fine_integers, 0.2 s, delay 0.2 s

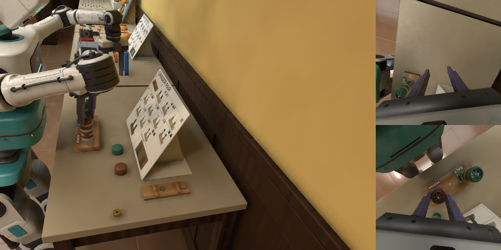R 284 -5 119, -10 9 -99, 65 76 0, 46. L 420 300 183, 0 0 -100, 92 38 0, 58. Base. Camera 320 -1003 693, 31 80 -51, 95 -30 11
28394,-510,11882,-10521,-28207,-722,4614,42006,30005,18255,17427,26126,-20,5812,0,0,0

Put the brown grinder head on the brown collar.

28387,-512,11931,-10527,-28203,-729,6103,42000,30006,18257,17427,26126,-20,5812,-7,-6,1
